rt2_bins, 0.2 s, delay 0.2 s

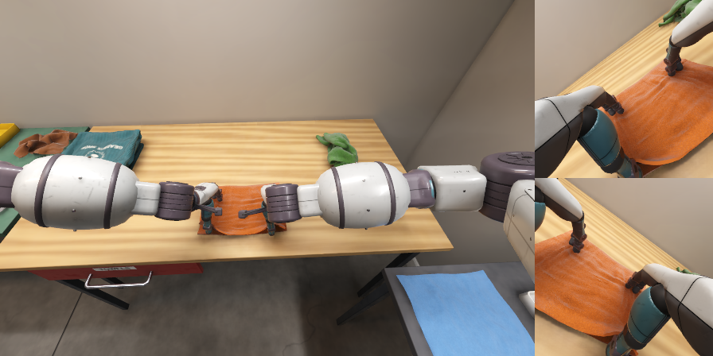R 565 -9 846, -3 0 -100, 100 7 -3, 117, tips 22 -4 153, 30 134 151, 6 133 151. L 571 187 847, -2 -1 -100, -100 7 2, 113, tips 22 6 152, 30 -122 154, 6 -132 151. Base. Head 0 49. Camera 159 0 1498, 66 0 -75, 0 -100 0

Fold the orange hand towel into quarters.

0 126 127 129 128 128 128 0 128 128 128 128 125 129 128 125 129 126 128 127 128 128 128 0 128 128 128 128 127 128 128 133 130 128 128 128 128 128
